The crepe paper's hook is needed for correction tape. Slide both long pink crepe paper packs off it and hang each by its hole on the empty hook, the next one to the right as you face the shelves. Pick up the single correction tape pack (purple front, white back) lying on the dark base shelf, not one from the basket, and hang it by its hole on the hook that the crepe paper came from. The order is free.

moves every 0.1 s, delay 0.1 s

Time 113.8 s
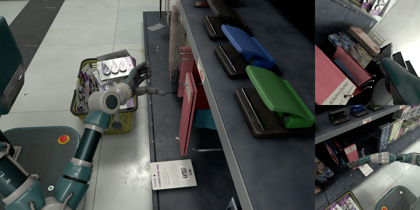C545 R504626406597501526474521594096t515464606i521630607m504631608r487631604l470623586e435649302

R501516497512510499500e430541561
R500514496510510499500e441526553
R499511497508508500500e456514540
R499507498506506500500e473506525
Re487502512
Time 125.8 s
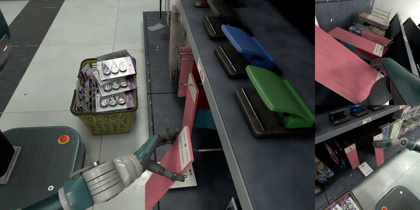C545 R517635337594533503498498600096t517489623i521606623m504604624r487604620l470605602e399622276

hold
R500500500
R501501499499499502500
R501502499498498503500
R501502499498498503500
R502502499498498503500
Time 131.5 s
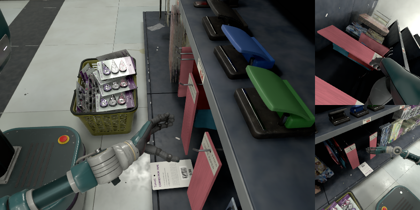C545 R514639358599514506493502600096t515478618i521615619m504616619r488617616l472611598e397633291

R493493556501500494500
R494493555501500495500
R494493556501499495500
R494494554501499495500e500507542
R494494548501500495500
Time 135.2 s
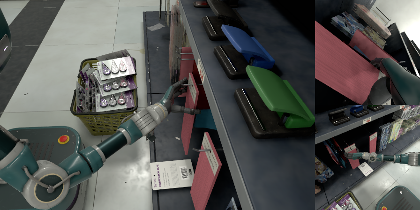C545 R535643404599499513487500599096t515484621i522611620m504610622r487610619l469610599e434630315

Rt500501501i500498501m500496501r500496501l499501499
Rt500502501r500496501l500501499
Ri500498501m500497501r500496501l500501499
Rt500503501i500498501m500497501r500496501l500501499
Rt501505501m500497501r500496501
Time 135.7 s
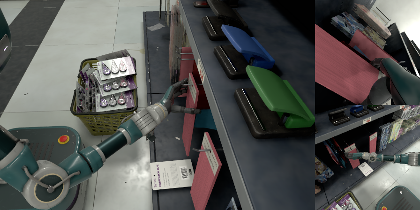C545 R535643404599499513487500599096t516486622i522608621m504604623r487605621l470606601e434630315

Rt501507502i500497501m500497501l500501499
Rt501508502i500498501m500497501r501496501
Rt501510502i500497501m500496500l500501499
Rt501510502m500496500l499501499
Rt501510502r500496501
Rt500506501i500496501l499501499
Rt499505501i500497501
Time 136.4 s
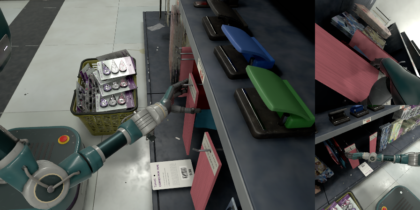C545 R535642404599498513487500599096t518491623i522608622m504602624r487605621l470603603e433630315

hold
hold
hold
hold
R497498502500501502500
R494498501499502504500
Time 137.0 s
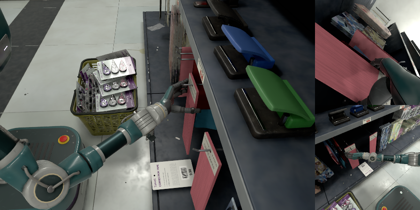C545 R535642404599499513487500599096t518490623i521608621m504602624r487605621l470603603e433630315

R492496502499501505500
R492497499498502505500e467519535
R492497499499502505500e470515535
R491499499499502506500
R491498499499501506500
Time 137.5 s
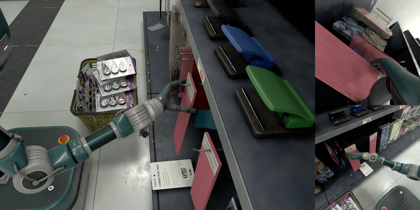C545 R531642403599508510490501600096t519490623i521608621m504602624r487605621l470603603e418639330

R490499499499501506500
R490499499499501505500
R490498500500500505500e492502506
R491499500500500505500e495501501
R492499500500500505500e497501500
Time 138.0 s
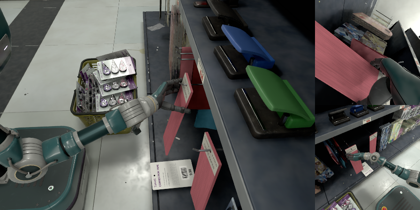C545 R526642403598519509491501600096t519490623i521608621m504602624r487605621l470603603e410642338

R492498500500501505500e497501501
R492498500499500505500e497501500
R493498500499500504500e499500498
R494499499500500504500e499500498
R494498500500500504500e499500500
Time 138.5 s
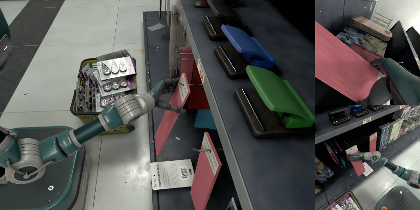C545 R523642403596527508491502600096t519490623i521608621m504602624r487605621l470603603e409642338

R494498500500500504500e498501502
R493496500500500504500e498501501
R492495500500500504500e499500499
R491494500500500504500e499500497
R490494500500500504500e499500495
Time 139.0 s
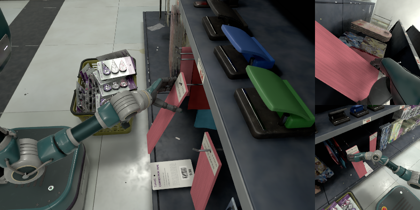C545 R519641402594534508491501600096t519491623i521609621m504602624r487605621l470603603e408642338

R488492499500500503500e500501491
R485490496500500503500e499501487
R483491486e496501476
R483493473500500501500e495499460
R486496458e492497452
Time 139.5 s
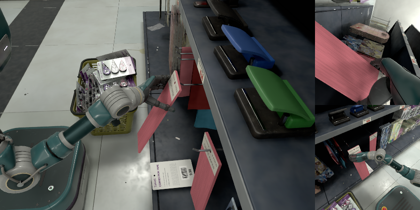C545 R512637398592539508491501600096t519491623i521609621m504602624r487605621l470603603e407643332

R491497449e488495454
R497499445e489492454
R502500444e494487451
R504500443e495483450
R505499443e495480451
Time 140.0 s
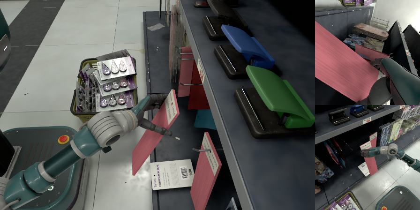C545 R510636371592539509491501600096t519491623i521609621m504602624r487605621l470603603e402639307

R505500444e494477453
R506501445e495475457
R509500450
R511499457
R510500468
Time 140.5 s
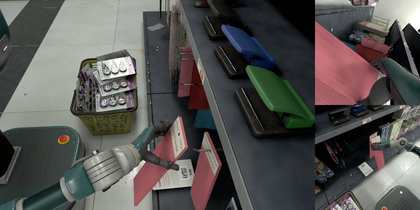C545 R513636343592539509491501600096t519491623i521609621m504602624r487605621l470603603e399628284

R508499479
R504500490
Rl500501499
Rr500497501
Rt499503500i500497501m500497500
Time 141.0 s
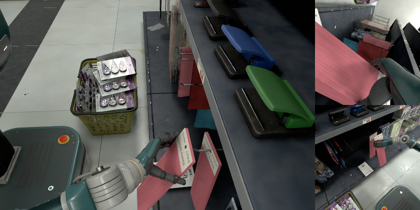C545 R516636335592539508491501600096t519491623i521609621m504602624r487605621l470603603e400624279

R500500501499500500500l500502499
R503502502
R507505502t498503501
R508505502
R507504502
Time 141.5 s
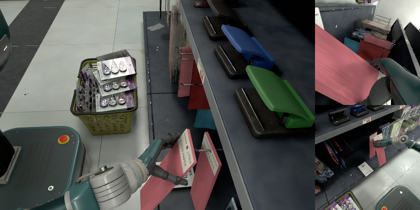C545 R518638335592539508491501600096t518489623i521608622m504601624r487604621l470604602e401625280

R506504501
R506504501
R506504501500500499500
R505503501500500498500
R505503501500500498500
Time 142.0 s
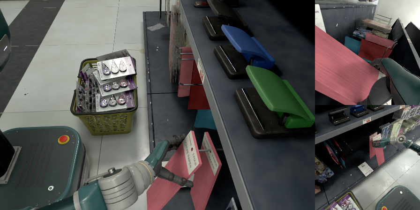C545 R522640336592538508491501600096t518488623i521608622m504601624r487604621l470605602e404626282

R504502501500500497500
R503502501500500497500
R503502501500500497500
R503502501500500497500
R504502501500500497500
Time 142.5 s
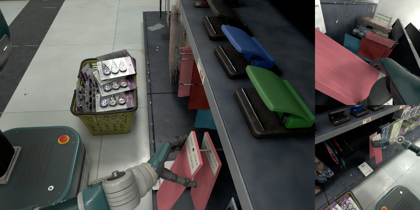C545 R524641336594533508491502600096t518489623i521607622m503602624r486604621l470605602e405627285

R504502501500500497500
R505502501500500497500
R506501501500500497500
R507500500500500497500
R506499500500500496500
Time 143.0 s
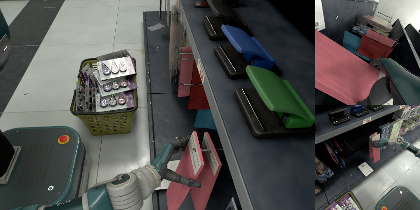C545 R527642336596528508491502600096t518489623i521608622m503602624r487604621l470605602e406629287

R505499501500500495500
R505499501501501495500
R505499501501501496500
R503499501500500498500
hold
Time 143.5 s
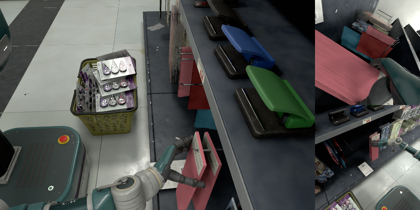C545 R530642336597521508492501600096t519489623i522608622m503602624r487604621l471605602e406631292

hold
hold
R500500501500500501500
R501500501
R502500501500500502500
R502500501499500503500
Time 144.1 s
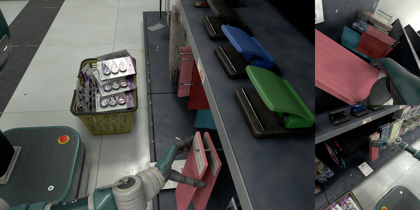C545 R531642336597522508491502600096t519489623i522608622m503602624r487604621l471605602e407631292

R501499501499500503500
R501499501500500503500
R502499501500500503500
hold
R501499501500500501500
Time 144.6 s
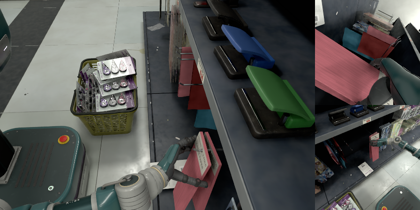C545 R532642336596527508491502600096t519489623i522608622m503602624r487604621l470605602e410630290

hold
hold
hold
Rt499502500i500499500m500499500r500499500l499501500
Rt499500500i500500501m500499500r500500501l500501500
Rt500499500i500501499m500501500r500501500l500501499
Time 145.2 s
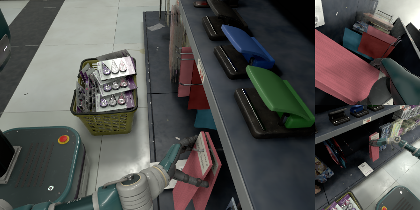C545 R532642337596528508491501600096t519489623i522608622m503602624r487604621l470605602e410629290

Rt500498500i500502499m500502500r500502500l500504498
Rt500499500i500503498m500503500r500503500l500503498
Rt500498500i500504498m500503500r500503500l500503498
Rt498492496i500511493m500511497r500508496l501504497
Rt497488493i500516489m501514494r501507495l501509492
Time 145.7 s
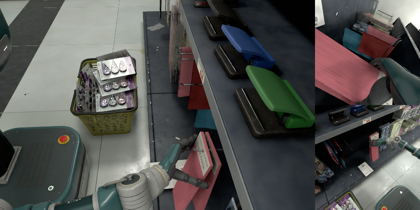C545 R532642337596528508491501600096t519485622i522611620m503605624r487608621l471608600e410629290

Rt497488492i499514490m501512494r501511493
Rt500492495i499510493m501509495r501508495
Rt498497497r500507495
Rt499500499i500501500
Ri500498502
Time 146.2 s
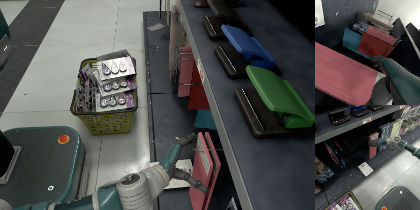C545 R532642337596528508491501600096t517472614i521628608m504621617r488620614l472614595e410629290

Ri500496503
Ri500495504l499503497
Ri500495504
R495499500i500495504
R488499500
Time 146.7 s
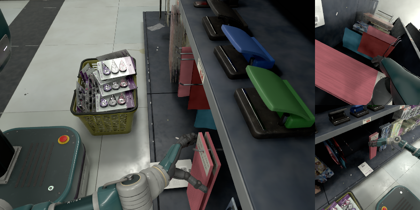C545 R532642337596528508491501600096t515473614i521624612m504622616r487622612l472614595e410629290

R480500500
R472500499
R465502500
R461504502l499503497
R462507506
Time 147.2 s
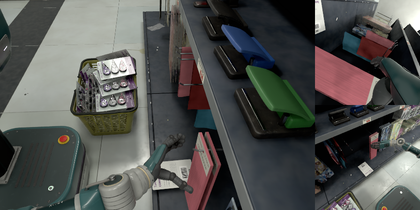C545 R521643336596528508491502600096t515473614i521620615m504622616r487622612l472614595e400629286

R466509509
R472510510e475503504
R480508508
R489504506
R495501503
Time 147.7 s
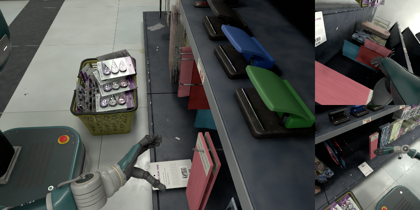C545 R505647340596528508491501600096t515473614i521620615m504622616r487622612l472614595e385629285

R498500501
hold
hold
R500501501
R500508501e501508500
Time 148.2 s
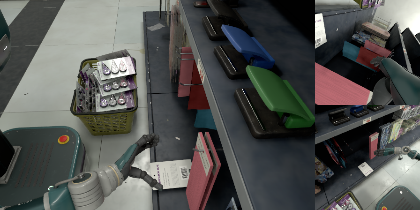C545 R504648340596528508491502600096t515473614i521620615m504622616r487622612l472614595e384629285

R500517501e500517500
R500524500e500523501
R500526500e499524502
R499524500e499523501
R499521501e500522500
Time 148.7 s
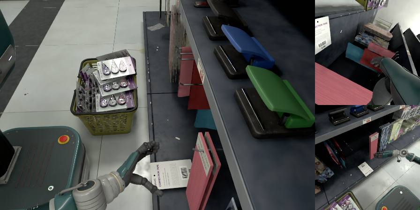C545 R504659340596528508491502600096t515473614i521620615m504622616r487622612l472614595e384638286

R499515501e501520498
R500508500e501513498
R500501500
hold
hold
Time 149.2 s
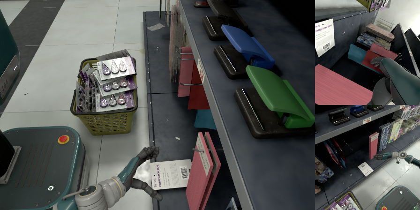C545 R504664340596528508491502600096t515473614i521620615m504622616r487622612l472614595e384646285

hold
R499502502502501501500t500502502i500498502m500497502r500499501l500498502
R498505504505502503500t500507504i500492505m500491505r500493505l500493506
R498508507508504505500t500512507i500488508m500487508r500489508l500489508
R498510508510506507500t500511506i500487507m500487507r500489508l500490507
R497512510512507508500i500488506m500488504r500488506l500490506
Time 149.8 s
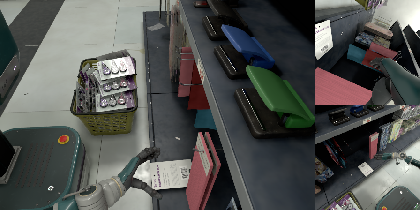C545 R503666341595531507494495600096t515479618i521614620m504614621r487616616l472608600e383647287

R497513510514508509500t500504502i500487503m500488502r500487503l500491505
R497513511514508509500t500506503i500490502m500489501r500487501l500491504
R498513511514508509500t500509502i500491500m500488500r500488500l500490504
R497514511514508509500t500511502i500490500m500488500r500489500l500495502
R498513510514508509500t500511501i500490500m500495500r500490500l500496502
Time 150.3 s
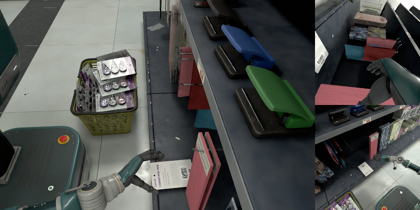C545 R502673346589544504510471595091t515489623i521596626m504596625r487597622l472593608e380651295

R497513510513507508500t500510500i500495500m500495500r500495500
R498513509513507508500t500508499i500497500r500497500
R497514510514508509500t500499500m500498500
R498515510514508509500t500504501i500495500m500497500
R498518510513508509500t500503500i501500500m499499500r500499500
